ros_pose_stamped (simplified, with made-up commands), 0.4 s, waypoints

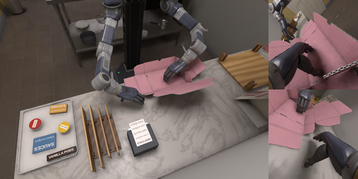R 651 -268 858, 5 15 -99, 32 93 15, 96, tips 15 -12 123, 21 102 126, 4 106 125, -13 107 122, -27 103 103. L 558 44 835, 15 -2 -99, 2 100 -2, 92, tips 13 7 124, 20 -99 125, 4 -100 125, -13 -100 122, -28 -100 105. Base. Camera 1029 -407 1567, -52 20 -83, 33 94 3
right_pose: {position: {x: 0.6509, y: -0.2679, z: 0.8583}, orientation: {x: 0.165, y: 0.983, z: 0.076, w: 0.013}}
right_gripper: {position: 0.0960}
right_thumb: {thumb_x: 0.0149, thumb_y: -0.0120, thumb_z: 0.1230}
right_index: {index_x: 0.0213, index_y: 0.1015, index_z: 0.1256}
right_middle: {middle_x: 0.0039, middle_y: 0.1062, middle_z: 0.1253}
right_ring: {ring_x: -0.0126, ring_y: 0.1068, ring_z: 0.1218}
right_little: {little_x: -0.0274, little_y: 0.1029, little_z: 0.1030}
left_pose: {position: {x: 0.5583, y: 0.0442, z: 0.8354}, orientation: {x: 0.008, y: 0.997, z: -0.009, w: 0.074}}
left_gripper: {position: 0.0920}
left_thumb: {thumb_x: 0.0134, thumb_y: 0.0075, thumb_z: 0.1240}
left_index: {index_x: 0.0195, index_y: -0.0993, index_z: 0.1251}
left_middle: {middle_x: 0.0042, middle_y: -0.0998, middle_z: 0.1252}
left_ring: {ring_x: -0.0126, ring_y: -0.1004, ring_z: 0.1220}
left_little: {little_x: -0.0279, little_y: -0.0998, little_z: 0.1048}
base: {forward: 0.0000, left: 0.0000, turn_left: 0.000}

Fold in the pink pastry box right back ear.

right_pose: {position: {x: 0.6541, y: -0.2678, z: 0.8576}, orientation: {x: 0.165, y: 0.983, z: 0.076, w: 0.012}}
right_gripper: {position: 0.0956}
right_thumb: {thumb_x: 0.0150, thumb_y: -0.0115, thumb_z: 0.1234}
right_index: {index_x: 0.0212, index_y: 0.1052, index_z: 0.1245}
right_middle: {middle_x: 0.0043, middle_y: 0.1062, middle_z: 0.1254}
right_ring: {ring_x: -0.0125, ring_y: 0.1064, ring_z: 0.1219}
right_little: {little_x: -0.0278, little_y: 0.1048, little_z: 0.1026}
left_pose: {position: {x: 0.5588, y: 0.0459, z: 0.8188}, orientation: {x: 0.010, y: 0.998, z: 0.001, w: 0.069}}
left_gripper: {position: 0.0912}
left_thumb: {thumb_x: 0.0162, thumb_y: 0.0062, thumb_z: 0.1242}
left_index: {index_x: 0.0228, index_y: -0.1004, index_z: 0.1261}
left_middle: {middle_x: 0.0041, middle_y: -0.1003, middle_z: 0.1253}
left_ring: {ring_x: -0.0125, ring_y: -0.0999, ring_z: 0.1219}
left_little: {little_x: -0.0277, little_y: -0.0998, little_z: 0.1047}
base: {forward: 0.0002, left: 0.0001, turn_left: 0.000}
